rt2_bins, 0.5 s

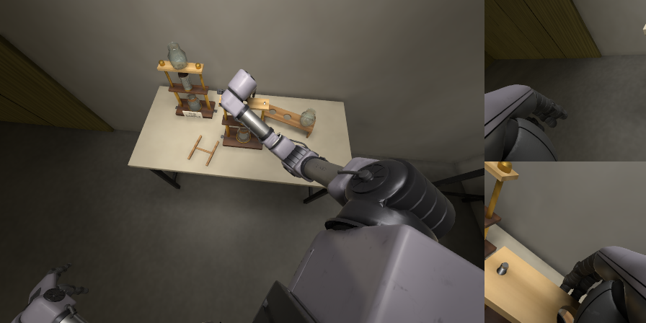R 522 -491 323, 0 -1 -100, 51 -86 1, 53, tips 15 12 124, 23 80 126, 5 80 126, -14 81 122, -34 74 109. L 592 425 195, 0 0 -100, -100 0 0, 96, tips 15 12 123, 26 -105 124, 5 -106 125, -16 -106 122, -40 -102 103. Base. Camera 195 -47 932, 23 -32 -92, -81 -59 0

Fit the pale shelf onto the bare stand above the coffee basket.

0 128 129 138 128 128 130 77 128 114 128 129 138 128 128 137 129 127 135 128 127 134 128 128 128 128 128 128 128 0 128 128 128 128 128 128 128 128 128 128 128 128 128 128 128 128 128 128
